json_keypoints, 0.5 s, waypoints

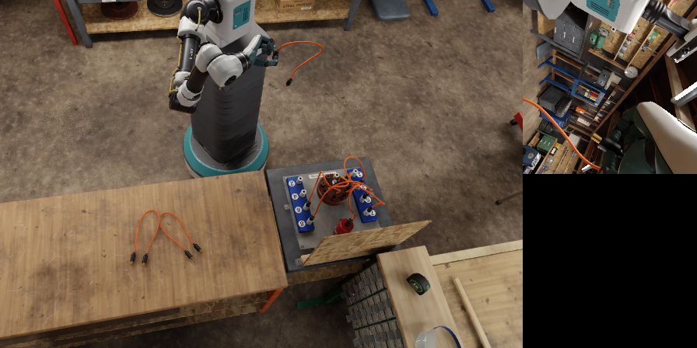R 421 -146 1447, 55 81 -19, -82 57 6, 2, tips 18 36 105, 18 61 107, 7 45 62, -10 43 56, -22 42 51. Base. Camera 1010 -857 2387, -28 36 -89, 65 75 10
{"arm": {"points": [354.1, -243.0, 1470.0, 429.5, -152.0, 1446.2, 411.6, -139.5, 1447.5], "thumb": [17.9, 36.0, 105.2], "index": [18.4, 60.7, 106.6], "middle": [6.6, 45.0, 62.4], "ring": [-9.8, 43.1, 56.1], "little": [-21.9, 42.2, 51.1]}, "base": [0.0, 0.0, 0.000]}

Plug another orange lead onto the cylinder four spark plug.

{"arm": {"points": [353.6, -241.8, 1470.3, 428.3, -150.3, 1446.7, 411.9, -138.8, 1447.8], "thumb": [21.1, 61.3, 89.6], "index": [26.2, 30.8, 78.4], "middle": [6.7, 45.0, 62.4], "ring": [-9.9, 43.3, 56.0], "little": [-21.4, 41.7, 51.3]}, "base": [4.4, 4.3, -0.006]}
